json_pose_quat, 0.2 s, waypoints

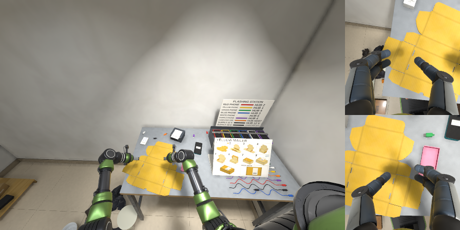R 638 -141 967, 49 -10 -87, -20 -98 0, 50, tips 0 -34 145, 12 33 146, -12 33 146. L 702 156 970, 49 -11 -86, -21 -98 0, 50, tips 0 34 145, 12 -33 146, -12 -33 146. Base. Head -13 37. Camera 118 -19 1776, 78 -18 -60, -22 -98 0
{"right": {"position": [0.638, -0.141, 0.967], "rotation": [0.026, 0.962, -0.096, 0.255], "gripper": 0.050, "thumb": [0.000, -0.034, 0.145], "index": [0.012, 0.033, 0.146], "middle": [-0.012, 0.033, 0.146]}, "left": {"position": [0.702, 0.156, 0.970], "rotation": [0.028, 0.960, -0.103, 0.260], "gripper": 0.050, "thumb": [0.000, 0.034, 0.145], "index": [0.012, -0.033, 0.146], "middle": [-0.012, -0.033, 0.146]}, "base": [0.000, 0.000, 0.000], "head": [-0.224, 0.642]}

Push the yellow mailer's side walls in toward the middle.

{"right": {"position": [0.639, -0.140, 0.967], "rotation": [0.031, 0.961, -0.099, 0.256], "gripper": 0.051, "index": [0.012, 0.034, 0.146], "middle": [-0.012, 0.034, 0.146]}, "left": {"position": [0.702, 0.157, 0.969], "gripper": 0.051, "thumb": [0.000, 0.035, 0.145]}, "base": [0.035, 0.106, -0.175]}
